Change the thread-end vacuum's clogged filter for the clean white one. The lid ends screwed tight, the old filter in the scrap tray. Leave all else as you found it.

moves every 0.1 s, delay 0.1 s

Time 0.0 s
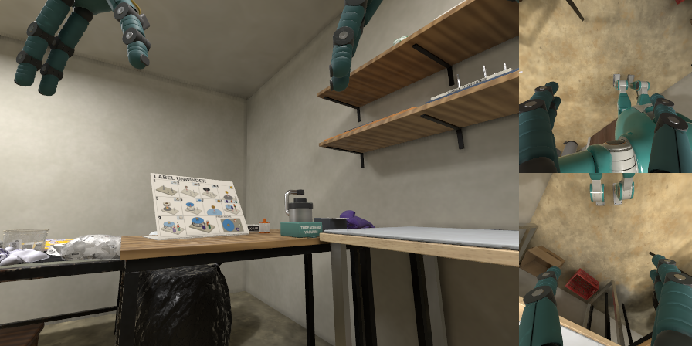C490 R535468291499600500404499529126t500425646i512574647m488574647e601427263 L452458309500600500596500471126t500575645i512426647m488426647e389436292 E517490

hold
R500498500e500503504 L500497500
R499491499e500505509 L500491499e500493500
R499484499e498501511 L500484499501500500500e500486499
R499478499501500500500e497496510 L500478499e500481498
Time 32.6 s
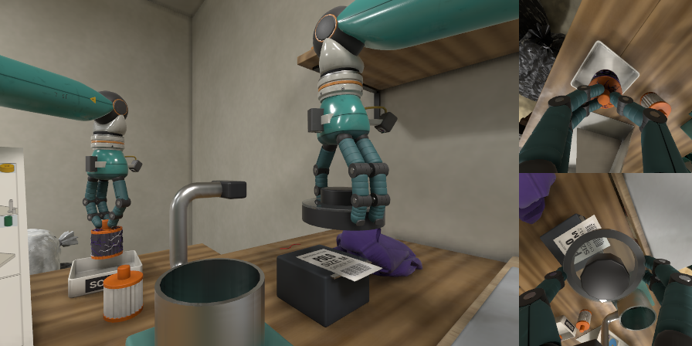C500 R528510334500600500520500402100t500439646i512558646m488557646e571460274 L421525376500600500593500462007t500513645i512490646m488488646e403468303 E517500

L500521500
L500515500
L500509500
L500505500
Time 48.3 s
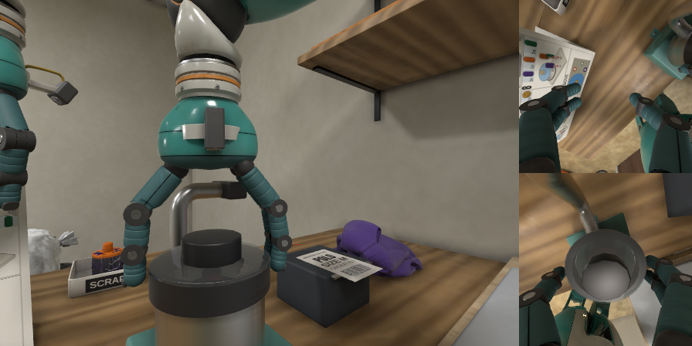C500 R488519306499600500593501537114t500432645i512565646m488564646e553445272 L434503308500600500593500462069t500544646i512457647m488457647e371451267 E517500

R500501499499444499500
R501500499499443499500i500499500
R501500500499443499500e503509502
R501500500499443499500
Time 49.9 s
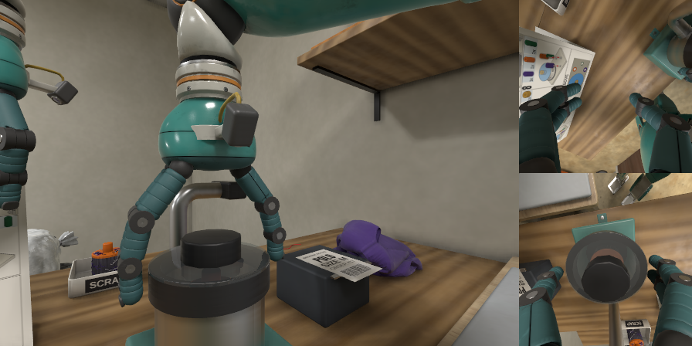C500 R489519306500600500420500440122t500429645i512569646m488569646e556460276 L434503308500600500593500462069t500544646i512457647m488457647e371451267 E517500

R499500500499443499500
R500500500499443499500
R500500500499444499500e500502500
R500500500499447500500t500505500i500495500m500495500
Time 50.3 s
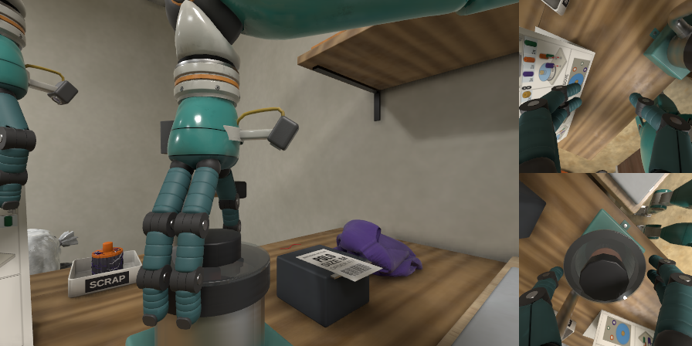C500 R488519306500600500494500400122t500429645i512569646m488569646e556462277 L434503308500600500593500462069t500544646i512457647m488457647e371451267 E517500

R499500500499454500500t500513500i500487500m500487500
R500501500500463499500i500487500m500487500
R499500500500475500500t500509500i500489500m500489500
R499500500500485500500t500499501i500497501m500497501
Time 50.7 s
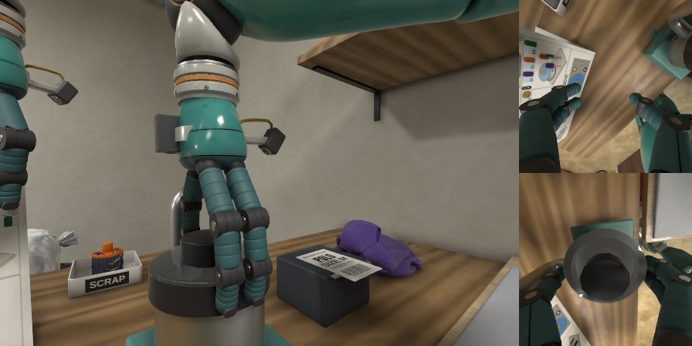C500 R488519306500600500559500419103t500439645i512559646m488559646e556464277 L434503308500600500593500463069t500544646i512457647m488457647e371451267 E517500

R499499500500493500500t500510503i500489502m500489502
Rt500521503i500481502m500481502
Rt500526502i500478501m500479501
Rt500528500i500476500m500476500
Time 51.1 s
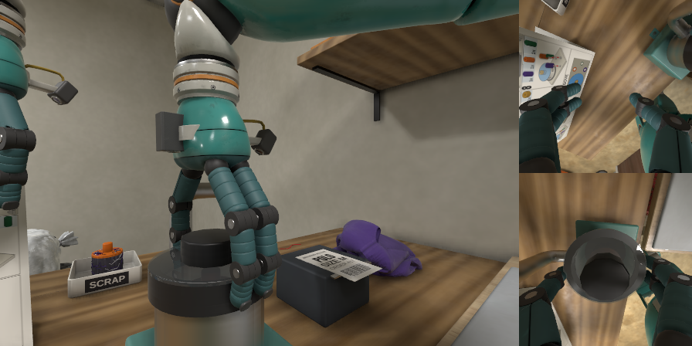C500 R488519306500600500570501428101t500439646i512558647m488558647e556464277 L434503308500600500593500462069t500544646i512457647m488457647e371451267 E517500

R500500500500501500500i500475500
R500500500500506500500e500496500
R500500500500513500500
R500500500501525500500
R500500500501537501500
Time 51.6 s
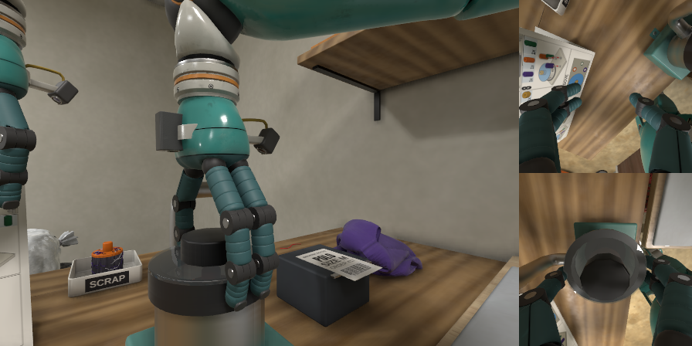C500 R488519306500600500562500422101t500440646i512558647m488558647e556463277 L434503308500600500593500462069t500544646i512457647m488457647e371450267 E517500

R500500500501547501500e501496499
R501500500501554501500
R501500500502557501500
R501500500502558501500e501494499
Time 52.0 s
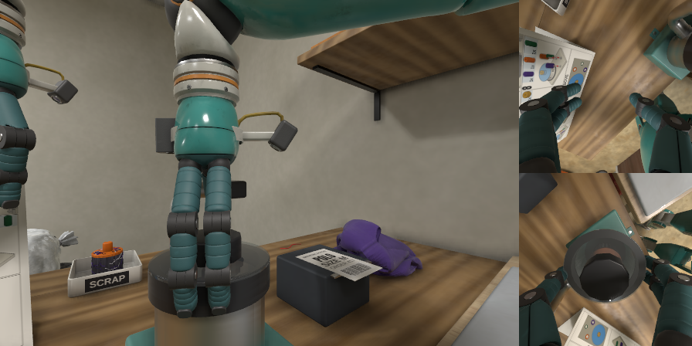C500 R488519306500600500500500400101t500439646i512557647m488558647e556462277 L434503308500600500593500462069t500544646i512457647m488457647e371450267 E517500

R502500500502558500500
R502500500502557500500
R502500499502557500500e501493499
R502500499502558500500
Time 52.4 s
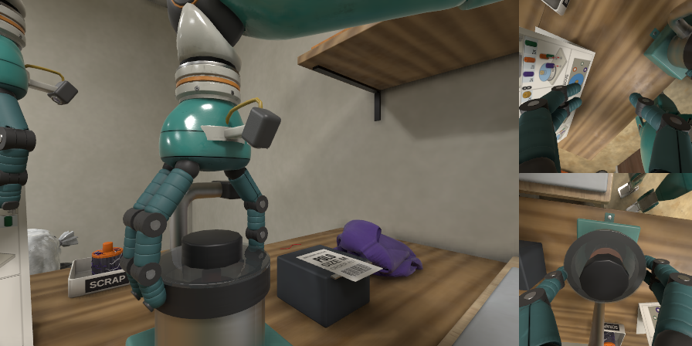C500 R488519306499600499424499435101t500439646i512557646m488558646e556461276 L434503308500600500593500462069t500544646i512457647m488457647e371451267 E517500

R502500499502558500500
R502500498501557500500e499491498
R502500498501557499500
R501500498501558499500
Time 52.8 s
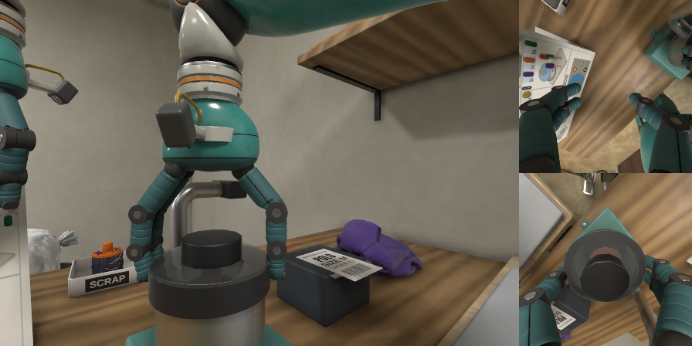C500 R488519306498600500401498516101t500440646i512558646m488558646e557458276 L434503308500600500593500462069t500544646i512457647m488457647e371451267 E517500

R501500498501558500500e499492499
R501500498501557501500
R501500498501555501500
R500499498500553501500e498490497
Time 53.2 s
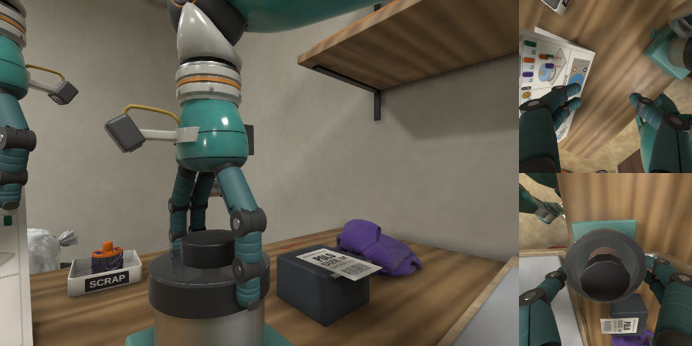C500 R488519306499600500448499585100t500440646i512558646m488558646e556454275 L434503308500600500593500462069t500544646i512457647m488457647e371450267 E517500

R500499498500547500500
R500499498501540500500
R500499498501533500500
R500499498501527500500
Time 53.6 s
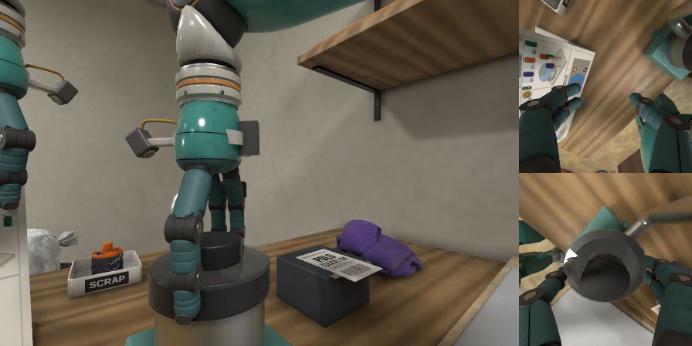C500 R488520306500600500516500599100t500440646i512558646m488558646e555452274 L434503308500600500593500462069t500544646i512457647m488457647e371451267 E517500

R500499499501522500500
R500499499501518500500
R500499499501515500500e499493498
R500499499501512500500
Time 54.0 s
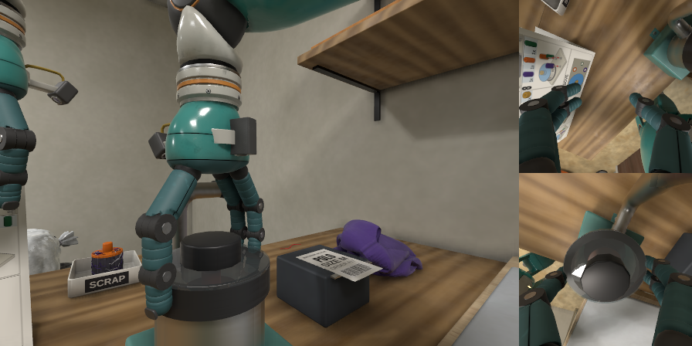C500 R488520306500600500549501587100t500440646i512558646m488558646e555451274 L434503308500600500593500462069t500544646i512457647m488457647e371451267 E517500

R500499499501509500500
R500499499501507499500
R500499499501506499500
R500499499500506499500
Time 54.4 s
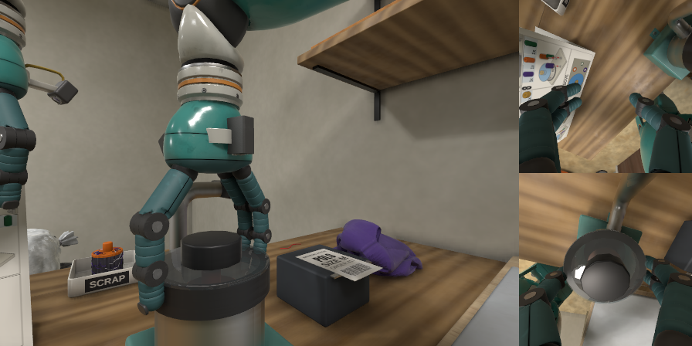C500 R488520306499600500559501581100t500440646i512558646m488558646e554449274 L434503308500600500593500462069t500544646i512457647m488457647e371450267 E517500

R500498499500505500500
R500499499501505500500
R500499499501506499500
R500498499500506499500
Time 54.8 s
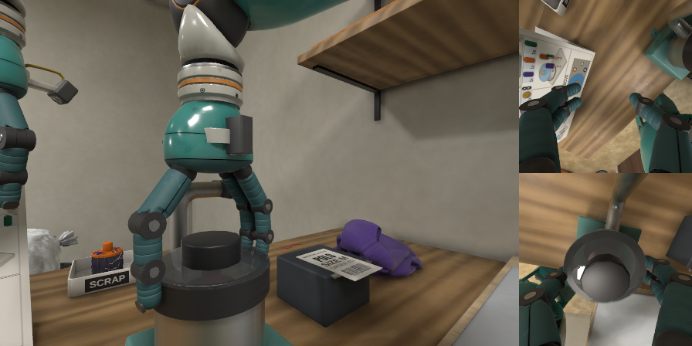C500 R488520306499600500563501577100t500440646i512558646m488558646e555449274 L434503308500600500593500462069t500544646i512457647m488457647e371450267 E517500

R500499499500506499500
R500499499501506499500
R500499499501506499500
R500498499500506500500
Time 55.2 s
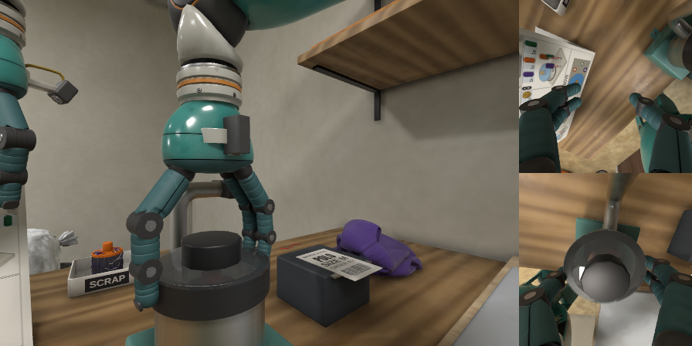C500 R488520306499600500568500574100t500440646i512557646m488558646e554449274 L434503308500600500593500462069t500544646i512457647m488457647e371450267 E517500

R500500499500500500500
hold
hold
hold
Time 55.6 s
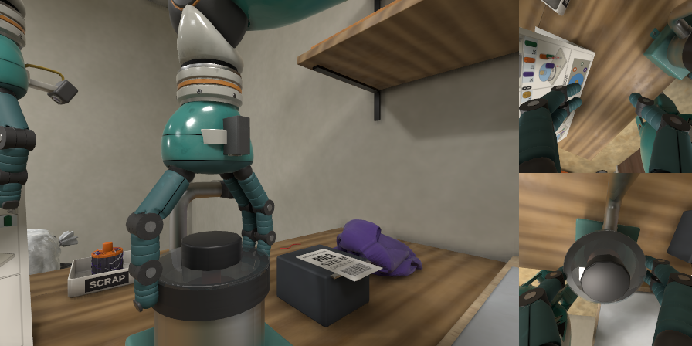C500 R488520306499600500567501574100t500440646i512557646m488558646e555449274 L434503308500600500593500462069t500544646i512457647m488457647e371451267 E517500

hold
Rt500524501i500477500
R500500499500498500500t500512501i500489501m500489501
R500499499500496500500t500499500i500501500m500501500
R500498499500497499500t500499500i500501500m500502500
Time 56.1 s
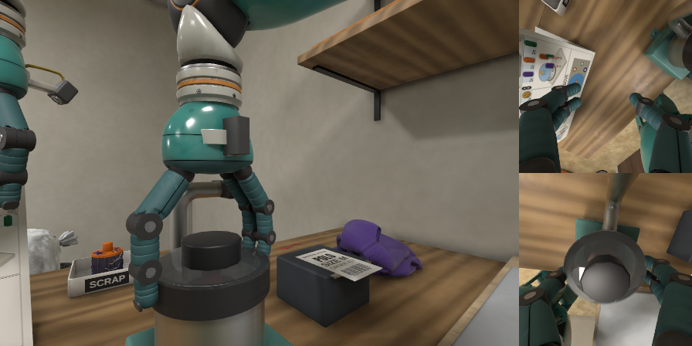C500 R488520306499600500567500574101t500440646i512558646m488558646e555449274 L434503308500600500593500462069t500544646i512457647m488457647e371451267 E517500

R500496499t500498500i500502500m500503500
R500488499500499500500t500497500i500503500m500503500
R501480498t500493500i500509500m500508500
R507474491t500489500i500512501m500509501
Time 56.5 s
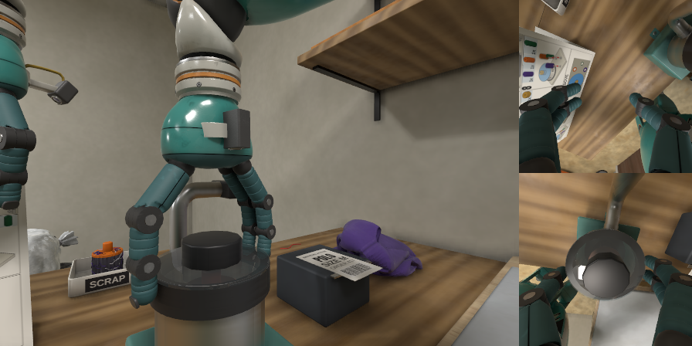C500 R488518306499600500565500576108t500437645i512561646m488562646e555448273 L434503308500600500593500462069t500544646i512457647m488457647e371451267 E517500

R513471483499500499500i500508501m500508501
R520472474t500495500i500505500m500506500e524477488
R525476466t500498500m500503500
R526479464
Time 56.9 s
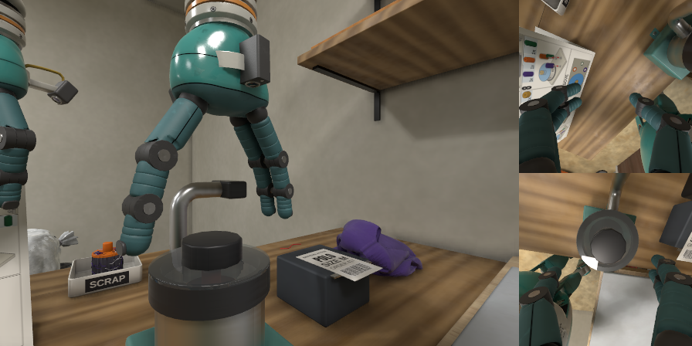C500 R494506299500600500564500576126t500426645i512573647m488573647e562440270 L434503308500600500593500462069t500544646i512457647m488457647e371450267 E517500

R524483468
R517489477
R510494486
R504497494
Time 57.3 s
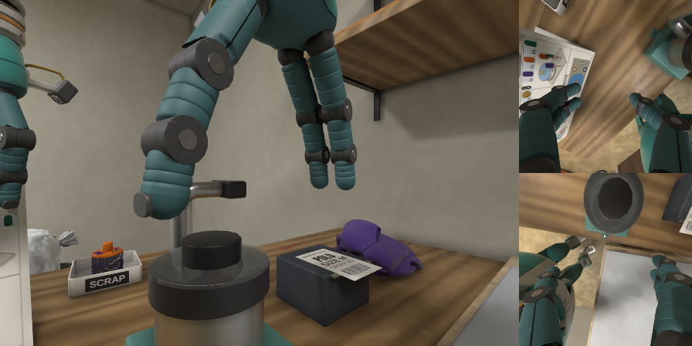C500 R504498286500600501564499577126t500425645i512574647m488574647e574434264 L434502308500600500593500463069t500544646i512457647m488457647e371450267 E517500

hold
hold
hold
hold
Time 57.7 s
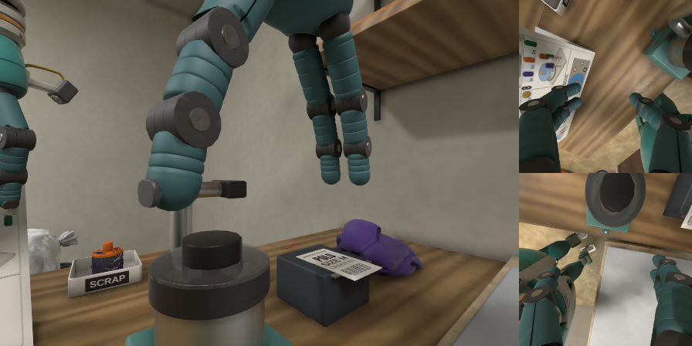C500 R505497284500600500564500577126t500425645i512574647m488574647e576433263 L434503308500600500593500463069t500544646i512457647m488457647e371450267 E517500

hold
hold
hold
hold
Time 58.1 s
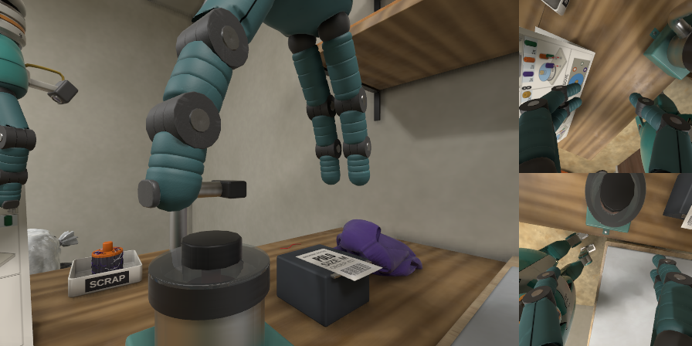C500 R505497284500600500564500577126t500425645i512574647m488574647e575433263 L434503308500600500593500462069t500544646i512457647m488457647e371450267 E517500

hold
hold
hold
hold
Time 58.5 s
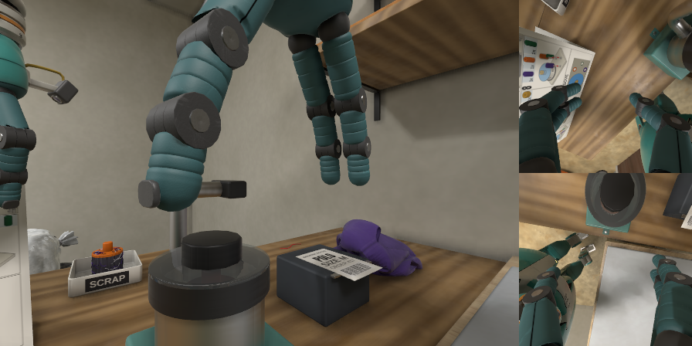C500 R505498284500600500564500577126t500425645i512574647m488574647e575433263 L434503308500600500593500462069t500544646i512457647m488457647e371450267 E517500

done
